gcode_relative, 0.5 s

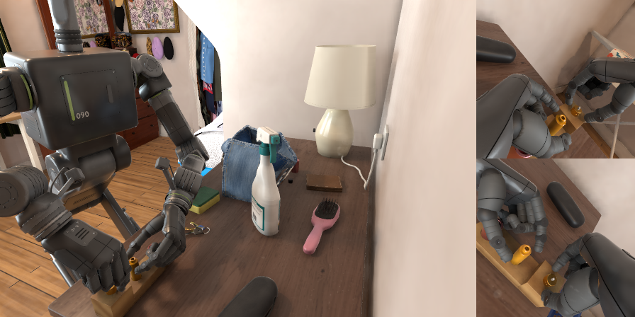R 503 -246 65, 0 1 -100, 89 46 0, 18, tips 15 24 124, 15 70 125, 6 44 75, -10 40 66, -21 39 59. L 491 -182 62, -19 -90 -39, -98 20 0, 22, tips 15 -21 124, 15 -72 126, 6 -43 75, -10 -40 66, -21 -39 60. Base. Camera 925 -401 472, -56 72 -40, 79 61 -2

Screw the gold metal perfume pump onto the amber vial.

T1 G91 G1 X0.5 Y0.5 Z-1.6 A0.0 B0.0 C0.0 S9.3
T1 M100 (thumb) 0.1 5.9 0.0
T1 M100 (index) 0.1 -5.3 0.0
T2 G91 G1 X0.1 Y0.1 Z-1.9 A0.0 B0.0 C0.0 S12.8
T2 M100 (thumb) 0.1 -6.0 0.0
T2 M100 (index) 0.1 6.2 0.0
